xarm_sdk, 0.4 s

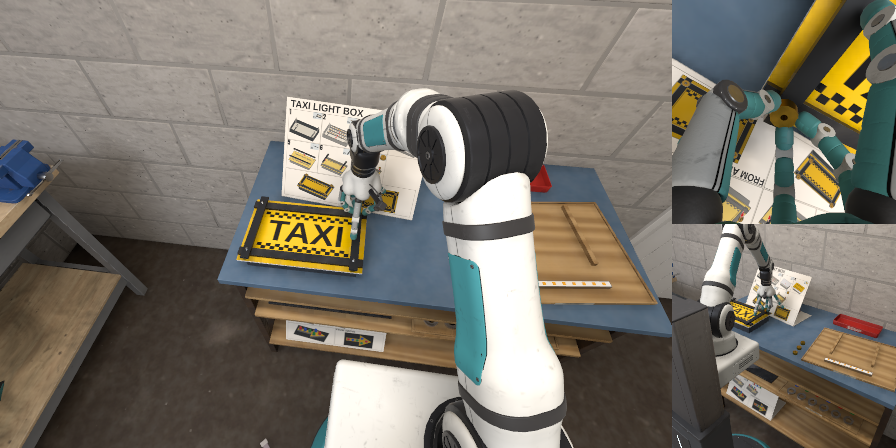R 604 215 88, 0 1 -100, 36 93 1, 21, tips 0 -18 146, 89 -29 145, 11 15 146, -10 15 146, -95 -31 143. Base. Head 8 53. Camera 17 199 796, 59 8 -80, 14 -99 0
arm.set_servo_cartesian([603.7, 215.0, 87.6, 179.6, 0.0, 159.0])
arm.set_gripper_position(111)
arm.move_thumb(0.0, -18.3, 145.5)
arm.move_index(89.2, -28.8, 144.7)
arm.move_middle(10.7, 15.2, 146.1)
arm.move_ring(-10.4, 14.8, 146.0)
arm.move_little(-95.0, -30.6, 143.2)
base.move(0.0, 0.0, 0.0)
head.move(8.0, 53.1)

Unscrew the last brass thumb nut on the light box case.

arm.set_servo_cartesian([603.7, 214.8, 87.6, 179.7, 0.1, 131.7])
arm.set_gripper_position(127)
arm.move_thumb(0.0, -19.2, 145.5)
arm.move_index(89.4, -28.7, 144.6)
arm.move_middle(11.0, 16.2, 146.1)
arm.move_ring(-11.0, 16.0, 146.1)
arm.move_little(-96.5, -31.1, 142.7)
base.move(-0.1, 0.1, 0.0)
head.move(7.9, 53.1)
